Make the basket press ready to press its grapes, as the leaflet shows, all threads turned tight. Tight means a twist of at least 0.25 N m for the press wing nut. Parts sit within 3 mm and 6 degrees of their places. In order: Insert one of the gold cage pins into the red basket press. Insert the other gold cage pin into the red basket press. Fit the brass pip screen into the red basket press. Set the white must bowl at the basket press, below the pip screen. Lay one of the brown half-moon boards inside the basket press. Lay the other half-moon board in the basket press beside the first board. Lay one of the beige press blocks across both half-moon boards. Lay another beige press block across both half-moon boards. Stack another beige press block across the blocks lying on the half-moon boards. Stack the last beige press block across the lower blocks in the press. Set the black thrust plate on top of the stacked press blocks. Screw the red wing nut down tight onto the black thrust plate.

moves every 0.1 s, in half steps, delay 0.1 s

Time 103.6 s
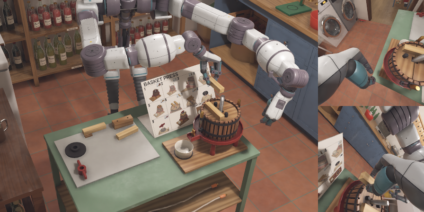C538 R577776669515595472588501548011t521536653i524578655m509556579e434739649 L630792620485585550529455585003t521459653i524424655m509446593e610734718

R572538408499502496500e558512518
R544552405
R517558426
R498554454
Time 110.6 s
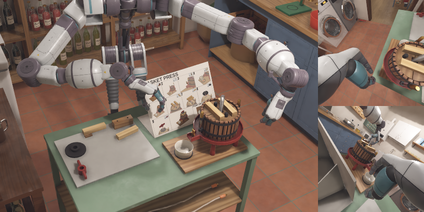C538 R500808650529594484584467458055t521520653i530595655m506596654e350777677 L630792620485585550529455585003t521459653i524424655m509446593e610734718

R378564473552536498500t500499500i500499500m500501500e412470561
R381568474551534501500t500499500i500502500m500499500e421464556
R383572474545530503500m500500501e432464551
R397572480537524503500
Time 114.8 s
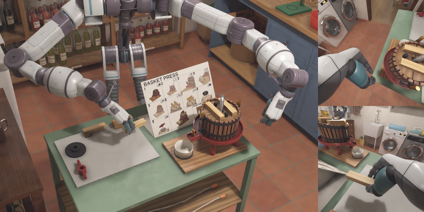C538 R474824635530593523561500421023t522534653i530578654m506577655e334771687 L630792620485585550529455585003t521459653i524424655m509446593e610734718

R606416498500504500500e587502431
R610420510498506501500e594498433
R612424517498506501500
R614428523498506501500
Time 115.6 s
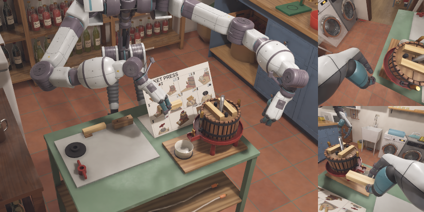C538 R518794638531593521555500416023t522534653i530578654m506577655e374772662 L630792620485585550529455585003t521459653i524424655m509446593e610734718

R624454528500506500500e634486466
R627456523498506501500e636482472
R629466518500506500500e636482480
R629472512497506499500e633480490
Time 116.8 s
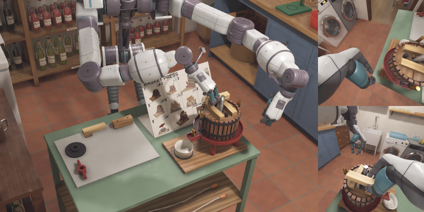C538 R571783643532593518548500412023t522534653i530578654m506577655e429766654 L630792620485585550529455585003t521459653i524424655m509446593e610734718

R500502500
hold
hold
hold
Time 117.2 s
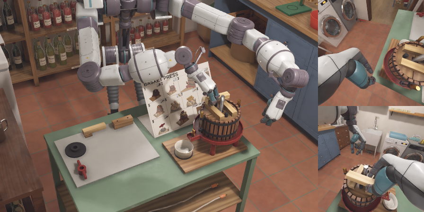C538 R571784643533593517547500412023t522534653i530578654m506577655e428766655 L630792620485585550529455585003t521459653i524424655m509446593e610734718

R500500500
hold
hold
R503506495497496499500
R504512492495494497500
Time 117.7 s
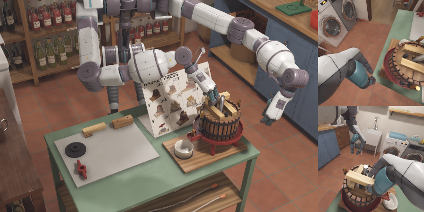C538 R571784643533593517548500412023t522534653i530578654m506577655e428766655 L630792620485585550529455585003t521459653i524424655m509446593e610734718

R503516491497494497500
R503516495497496497500
R501514497
R500512500
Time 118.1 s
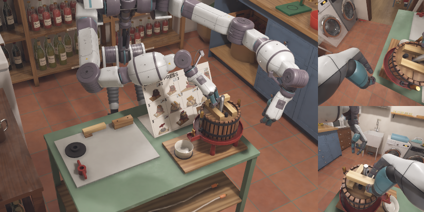C538 R572787641534593516551496414023t522534653i530578654m506577655e427768655 L630792620485585550529455585003t521459653i524424655m509446593e610734718

Ri499491497m501491496
hold
hold
R500504500t500512497i500493498m500493497
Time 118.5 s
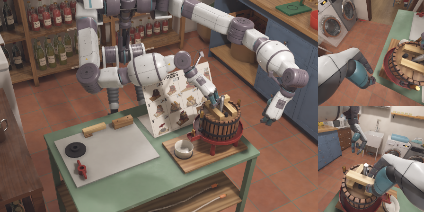C538 R572788641534593516551496414023t522534653i530578654m506577654e427769655 L630792620485585550529455585003t521459653i524424655m509446593e610734718

Rt500504499i500498499m500498499
Rt500499500i500501500m500501500
hold
R500500500t500499500i500501500m500501500
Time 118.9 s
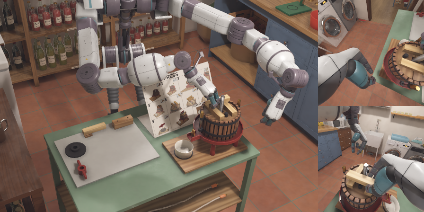C538 R572788641534593516551496414025t522533653i530579654m506578655e427769655 L630792620485585550529455585003t521459653i524424655m509446593e610734718

R500494500m500501500
R497474499t500497500i500503500m500503500
R487454498t499493500i500507500m500509500e494470487
R452446494494502502500t499491500i500510500m500512500
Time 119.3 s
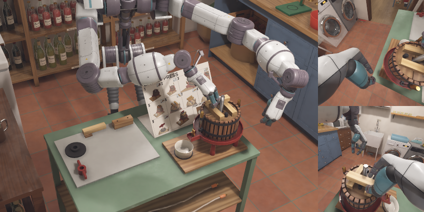C538 R572785641534593516551496414029t522531653i530581654m506580654e427768655 L630792620485585550529455585003t521459653i524424655m509446593e610734718

R411456490487502504500t499490500i500512500m500513500
R383484495481504506500t500494500e397492492
R373510504475504506500t500498500e385504500
R373538515470506505500e380516510
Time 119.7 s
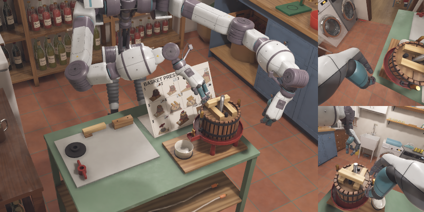C538 R554778640532595506549489414053t521521653i530594654m506594655e414764652 L630792620485585550529455585003t521459653i524424655m509446593e610734718

R376550518466506506500
R379558523466506506500
R382560524467506508500e391528534
R382564524474506510500e392522538
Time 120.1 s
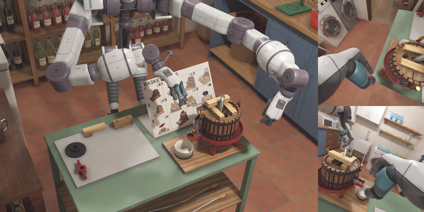C538 R529788642529594482546470416053t521521653i530594654m506595655e391768656 L631792620485585550529455585003t521459653i524424655m509446593e610734718

R383562522480504510500e395516539
R383566522491504511500e394510544
R385566521502502514500e397502545
R386560519511502515500e399486544
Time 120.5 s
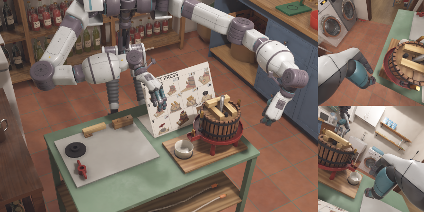C538 R506800646522593470545463419053t521521653i530594654m506595655e369772664 L630793620485585550529455585003t521459653i524424655m509446593e610735718

R385562519520502517500e400478544
R385558519526502517500e401468546
R386556517528502516500e404462549
R386556517528500514500e408460554
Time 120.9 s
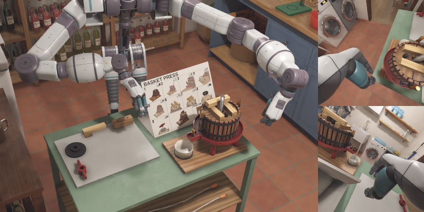C538 R482812650512598483548479415053t521521653i530594654m506595655e348769673 L630792620485585550529455585003t521459653i524424655m509446593e610734718

R384558517526500515500e409460558
R382554518521500512500e412462567
R383550520514502510500e414460573
R381552522509502508500e412458582
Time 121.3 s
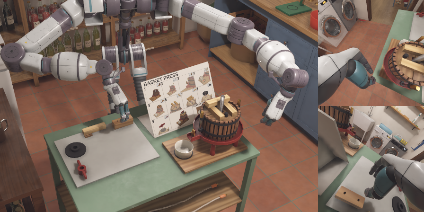C538 R458823654503600498549497413053t521521653i530594654m506595655e330761685 L630792620485585550529455585003t521459653i524424655m509446593e610734718

R383550522e414456588
R393544519e424454587
R411540515
R444536509
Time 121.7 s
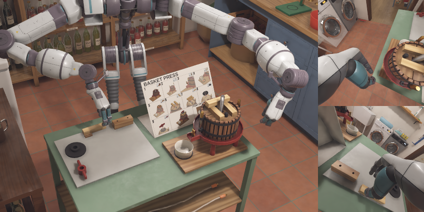C538 R436833658500600500548500413053t521521653i530594654m506595655e313752702 L630792620485585550529455585003t521459653i524424655m509446593e610734718

R476538503
R496526501
R501510497
hold
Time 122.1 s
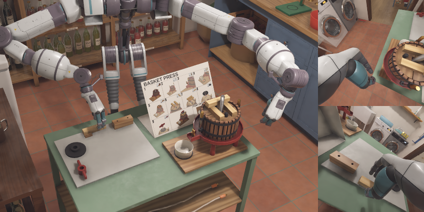C538 R431839659500600500549500413053t521521653i530594654m506595655e309750708 L630792620485585550529455585003t521459653i524424655m509446593e610734718

hold
hold
hold
hold
R502498499
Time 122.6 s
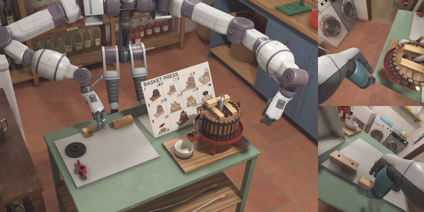C538 R431839659500600500548500413053t521521653i530594654m506595655e309751708 L630792620485585550529455585003t521459653i524424655m509446593e610734718

hold
hold
hold
R500514500t500503500i500499500m500498500
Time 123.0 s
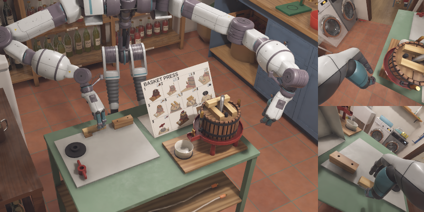C538 R431839659500600500548500412053t521521653i530594654m506595655e309751708 L630792620485585550529455585003t521459653i524424655m509446593e610734718

R499526498t500506500i500496500m500495500
R499534498t500506500m500495500
R499530498t500505500i500496500m500495500
R500524500t500504500i500496500m500495500
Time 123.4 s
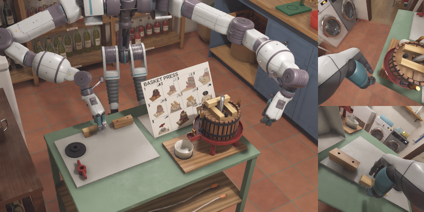C538 R431844659500600500548500412043t522527653i530591654m506590654e310753708 L630792620485585550529455585003t521459653i524424655m509446593e610734718

R500516500t500504500i500496500m500495500
Rt500504500i500496500m500495500
Rt500504500i500496500m500495500
Rt500504500i500496500m500495500
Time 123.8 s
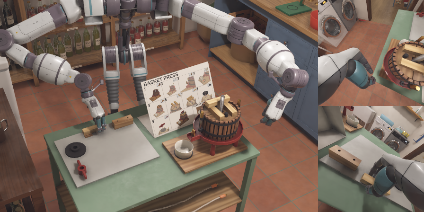C538 R431847659500600500548500412033t522531653i530586654m506584655e310754708 L630792620485585550529455585003t521459653i524424655m509446593e610734718

R500500500500502500500t500504500i500496500m500495500
Rt500504500i500496500m500495500
Rt499499500i500496500m500500499
Ri500496500m500501499
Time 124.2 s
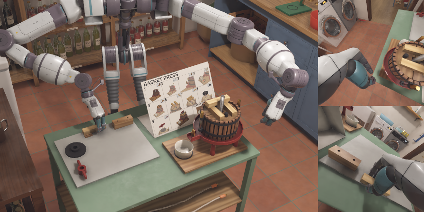C538 R431847659500600500548500412026t522534654i530581654m506580655e311754707 L630792620485585550529455585003t521459653i524424655m509446593e610734718

Ri500496500
Rt500505499i500499500m500498500
Rt501512497i500497498m500496499
Rt502518496i500493498m500494499
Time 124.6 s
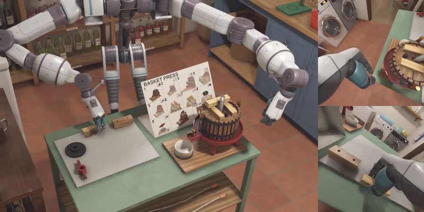C538 R431847659500600500548500412026t521533653i530579655m506580654e311754707 L630792620485585550529455585003t521459653i524424655m509446593e610734718

R501488497t502518495i500491497m500494498
R503466497t501516496
R516438484i500490497e502478485
R539418469
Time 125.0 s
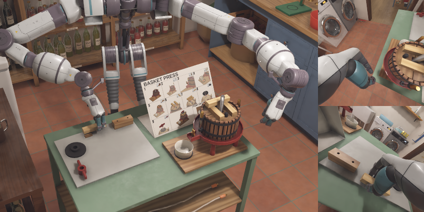C538 R431842658500600500548500412023t522536653i530579654m506580654e310753707 L630792620485585550529455585003t521459653i524424655m509446593e610734718

R563408453
R581408445
R593412442
R600416444e581508405
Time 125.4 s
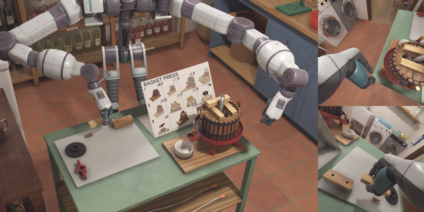C538 R444825649500600500547500412023t522536653i530579654m506580654e316753698 L630792620485585550529455585003t521459653i524424655m509446593e610734718

R605424448e591504402
R610428451e600504404
R616436455e607506408
R621436458e615500414
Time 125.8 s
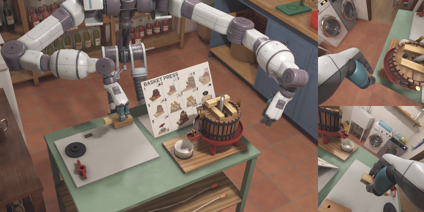C538 R466810639500600501547501412023t522536653i530579654m506580654e334754679 L630792620485585550529455585003t521459653i524424655m509446593e610734718

R624440461e619494419
R625444465e623494426
R626450469e626492433
R627450471e629488443
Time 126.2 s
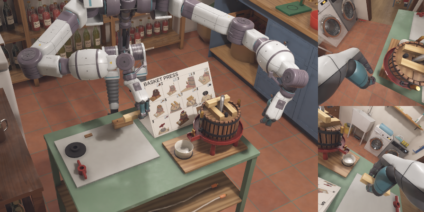C538 R490798631500600501547501412023t522536653i530579654m506580654e358754662 L630793620485585550529455585003t521459653i524424655m509446593e610734718

R630454474e629484451
R631456476e632482459
R632458480e632480467
R633458482e633478475
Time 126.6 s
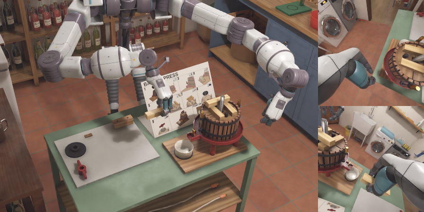C538 R517789626499600501547501412023t522536653i530579654m506580654e385750651 L630792620485585550529455585003t521459653i524424655m509446593e610734718

R634460485e633476482
R634462487e633474490
R636464491e634474498
R636462493e632470507
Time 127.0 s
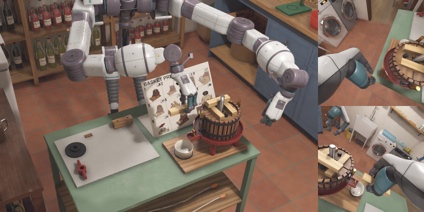C538 R544781624499600501547502412023t522536653i530579654m506580654e412745648 L630792620485585550529455585003t521459653i524424655m509446593e610734718

R635462497e632470513
R634462500e632468521
R634462506e630456528
R636462512e623416533
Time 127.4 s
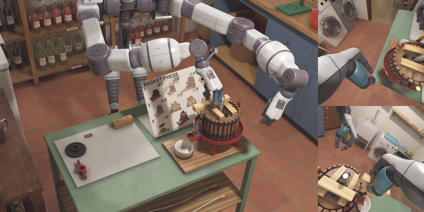C538 R571774624499600502547502412023t522536653i530579654m506580654e440739650 L630792620485585550529455585003t521459653i524424655m509446593e610734718

R622470521t501515496m501493497e607396536
R599486530e587412536
R563516535497500497500e552466526
R523558535e515516508
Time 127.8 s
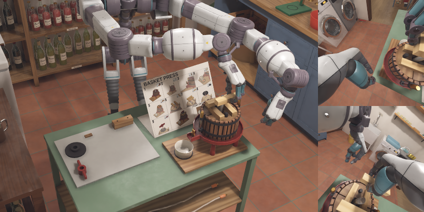C538 R594769629499600501548501412023t522536653i530579654m506580654e463722658 L631792620485585550529455585003t521459653i524424655m509446593e610734718

R496580526e490540495
R486574517e482538491
R491546511
hold
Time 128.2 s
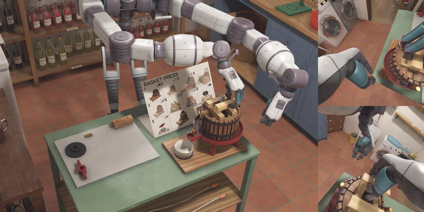C538 R594783634500600500548500412023t522536653i530579654m506580654e464726658 L630792619485585550529455585003t521459653i524424655m509446593e610734718

hold
R501498502
hold
hold
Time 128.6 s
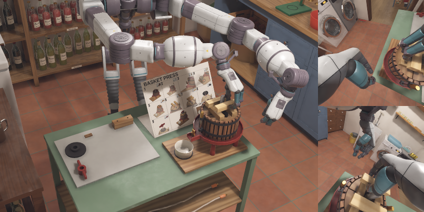C538 R594784635500600500548500412023t522536653i530579654m506580654e464728658 L631792620485585550529455585003t521459653i524424655m509446593e610734718

hold
R497508503498500501500
R495518506496500501500
R495522506497500503500
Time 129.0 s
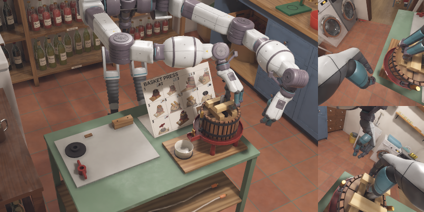C538 R594785635500600499548499412023t522536653i530579654m506580654e464728658 L630792620485585550529455585003t521459653i524424655m509446593e610734718

R498518501
R500514500
R500512500
hold
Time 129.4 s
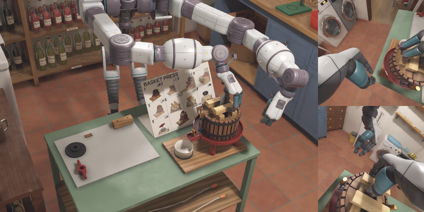C538 R593788635499600498548499412023t522536653i530579654m506580654e464730658 L630792620485585550529455585003t521459653i524424655m509446593e610734718

R500502500
Rt502515496
hold
R500502500498500501500
hold
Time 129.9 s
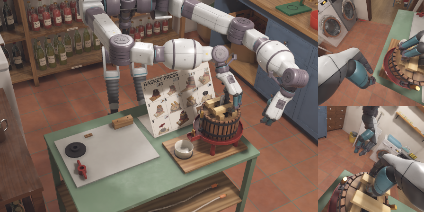C538 R593789635499600498548499412023t522536653i530579654m506579654e464730658 L630792620485585550529455585003t521459653i524424655m509446593e610734718

hold
Rt501507499i500495499m500496499
R500504500t500499500i500499500m500499500
R500502500i500501500m500501500
hold
R500498500t500500499i500501500m500502500
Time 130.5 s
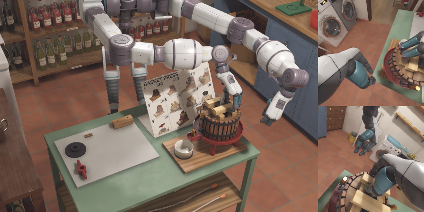C538 R593789635499600497548498412026t522534653i530580654m506580654e464730658 L630792620485585550529455585003t521459653i524424655m509446593e610734718

R500492500t500499500i500501500
R500468500t500495500i500505500m500505500
R501436502t500494500i500507500m500505500e502462499
R497402505t500496500i500505500e497442499
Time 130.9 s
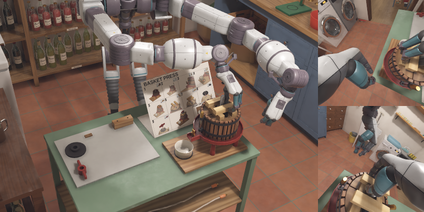C538 R593787635499600497548498412030t522533653i530582654m506582654e464729658 L630792620485585550529455585003t521459653i524424655m509446593e610734718

R494380508e496432499
R488368514m499501500e491430499
R481366519e484408501
R469368522e473394502
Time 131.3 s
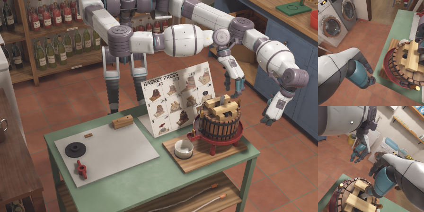C538 R592765637499600497548498412038t522528653i530587654m506587654e463717658 L630792620485585550529455585003t521459653i524424655m509446593e610734718

R459368523e468414499
R443378524502500499500
R427390523
R411402515
